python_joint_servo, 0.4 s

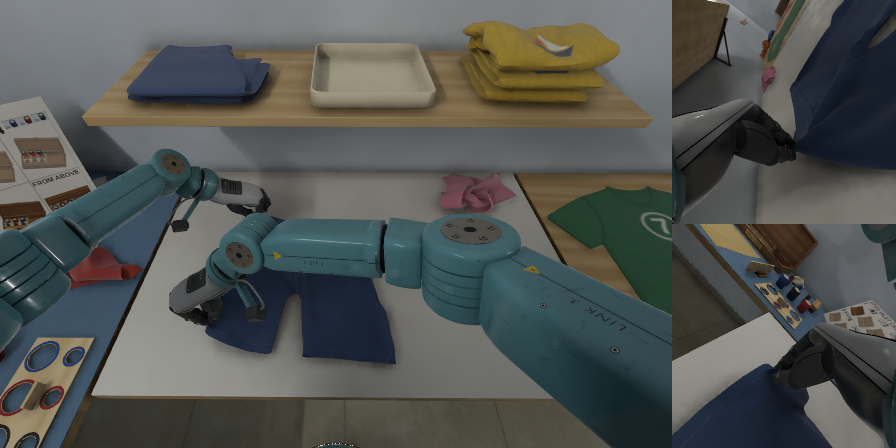R joints 70 -14 -97 60 -91 40 148, 361 233 68, -1 7 -100, -15 99 7, 0, tips 13 39 125, 18 52 126, 4 53 127. L joints 63 28 -65 48 107 -50 -88, 617 185 64, 28 -8 -96, -17 98 -14, 0, tips 13 -38 125, 21 -50 126, 4 -51 126. Torso joints 353. Base. Head 0 50. Camera 130 0 605, 65 0 -76, 0 -100 0
right.servo_j([1.213, -0.246, -1.687, 1.040, -1.587, 0.704, 2.577])
right.gripper.move(0.000)
right.move_thumb(0.013, 0.039, 0.125)
right.move_index(0.018, 0.052, 0.126)
right.move_middle(0.004, 0.053, 0.127)
left.servo_j([1.097, 0.490, -1.130, 0.843, 1.863, -0.881, -1.528])
left.gripper.move(0.000)
left.move_thumb(0.013, -0.038, 0.125)
left.move_index(0.021, -0.050, 0.126)
left.move_middle(0.004, -0.051, 0.126)
torso.move(0.353)
base.move(0.000, 0.000, 0.000)
head.move(-0.001, 0.867)

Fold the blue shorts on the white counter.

right.servo_j([1.207, -0.239, -1.669, 1.076, -1.634, 0.718, 2.627])
right.move_thumb(0.017, 0.062, 0.116)
right.move_index(0.019, 0.036, 0.120)
right.move_middle(0.005, 0.043, 0.122)
left.servo_j([1.100, 0.498, -1.133, 0.861, 1.860, -0.880, -1.513])
left.move_thumb(0.016, -0.052, 0.121)
left.move_index(0.020, -0.042, 0.123)
left.move_middle(0.004, -0.046, 0.124)
head.move(-0.001, 0.864)
